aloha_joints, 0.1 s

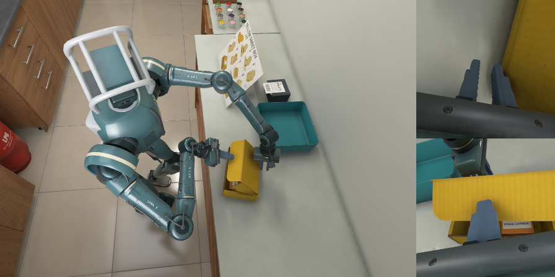R joints 69 26 -83 130 12 -94 79, 457 -12 177, 86 20 -47, 24 -97 3, 0. L joints 97 4 -121 50 119 -57 -51, 630 21 72, 18 -20 -96, -98 -4 -17, 18. Torso joints 349. Base. Camera 398 -492 1142, -5 49 -87, 98 20 6
[1.701, 0.070, -2.113, 0.869, 2.083, -0.999, -0.884, 0.16, 1.212, 0.453, -1.440, 2.277, 0.217, -1.638, 1.371, 0.00, 0.349, 0.000, 0.000, 0.000]

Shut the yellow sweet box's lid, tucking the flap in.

[1.694, 0.076, -2.120, 0.891, 2.064, -0.971, -0.865, 0.16, 1.212, 0.454, -1.440, 2.275, 0.218, -1.635, 1.371, 0.00, 0.349, 0.000, 0.000, 0.000]
